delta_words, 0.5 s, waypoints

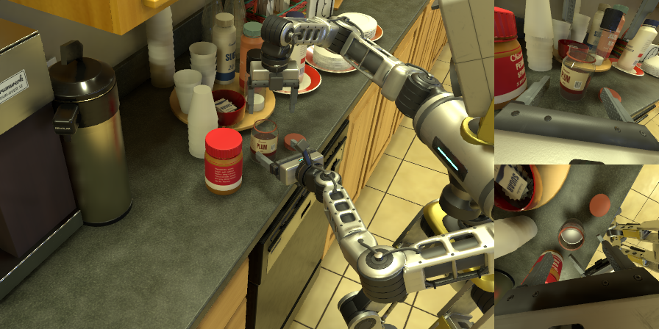R 87 770 1135, 0 100 0, 100 0 9, 92. L 107 871 1090, -51 18 84, 85 0 52, 96. Camera 934, 2 64 76, 100 -3 0

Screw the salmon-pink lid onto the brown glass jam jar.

R right 52 down 10 away 47 ccw 58 close 5 L right 0 tipaway 0
